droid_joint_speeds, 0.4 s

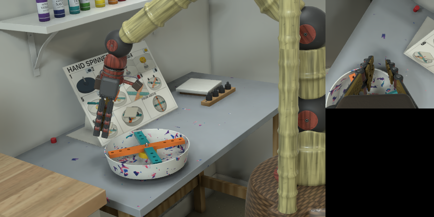R joints -27 2 33 89 6 40 -20, 572 300 115, 22 19 -96, 68 -73 1, 32. Torso joints 25. Base. Camera -615 1110 703, 70 -63 -35, -69 -72 -8

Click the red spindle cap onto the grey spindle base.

[0.02, 0.58, -0.14, -0.57, -0.31, 0.08, 0.79, 0.76, 0.000, 0.000, 0.000, 0.000]
